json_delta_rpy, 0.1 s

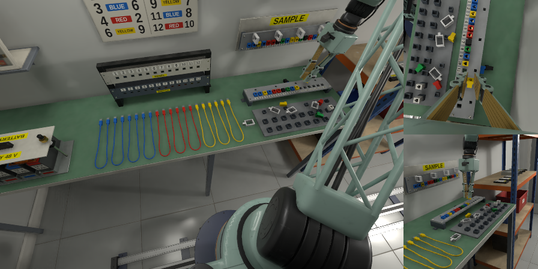R 691 -518 946, -1 19 -98, 100 1 0, 20. Base. Camera 48 195 1579, 53 -12 -84, -22 -98 0

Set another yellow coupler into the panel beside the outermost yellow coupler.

{"arm": {"position": {"x": -2.0, "y": 0.7, "z": 1.1}, "rotation": {"roll": 4.2, "pitch": 0.2, "yaw": 0.2}, "grip": 0.07}}
